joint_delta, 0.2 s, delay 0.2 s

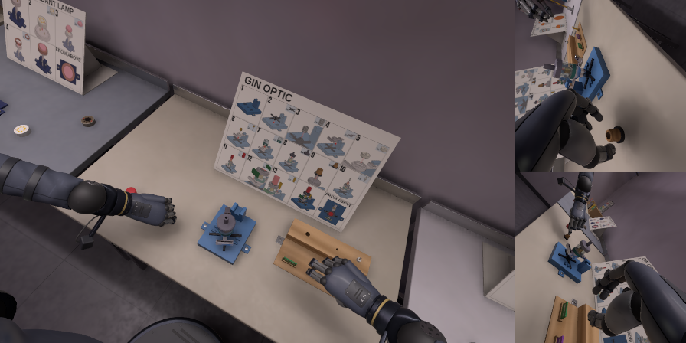R joints 114 67 -147 113 6 25 46, 455 -196 1033, 31 37 -87, 5 91 40, 24, tips 15 27 124, 24 66 126, 6 66 126, -10 40 66, -21 39 60. L joints 62 80 -106 130 17 -21 6, 393 244 929, 48 13 -87, -26 97 0, 25, tips 15 -19 125, 15 -74 126, 6 -44 74, -10 -40 66, -21 -39 60. Torso joints 804. Camera 216 -89 1647, 53 22 -82, 53 -84 12

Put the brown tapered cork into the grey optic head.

R500501500500500500500499t500500500i500499500m499500500r500500500l500500499 L465466515442463527528501t500500500i500500500m500500501r500500501l501500500
